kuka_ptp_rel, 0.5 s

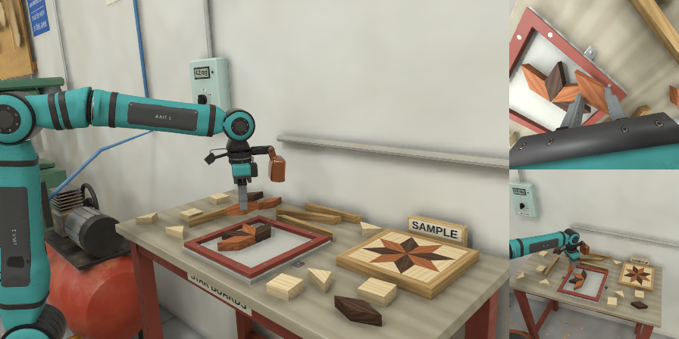R joints 5 1 101 1 78 5, 661 -54 940, 0 1 -100, 19 98 1, 37. Camera 397 -1138 1291, 26 94 -22, 96 -29 -7

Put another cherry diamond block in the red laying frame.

PTP_REL {A1 7.12, A2 5.53, A3 -5.23, A4 -0.11, A5 -0.15, A6 0.11}
GRIP(27.2)
